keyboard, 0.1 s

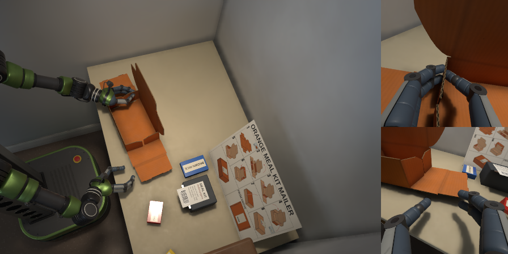R -142 1272 327, 75 37 54, 64 -24 -73, 52, tips 0 -35 145, 12 34 146, -12 34 146. L -149 1270 703, 86 36 36, 44 -17 -88, 0, tips 0 6 144, 12 -6 145, -12 -8 146. Base. Camera 2106, 9 91 40, 100 -10 0

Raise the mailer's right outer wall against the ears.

R> f1 w1 L> a1 w1 k2 l1
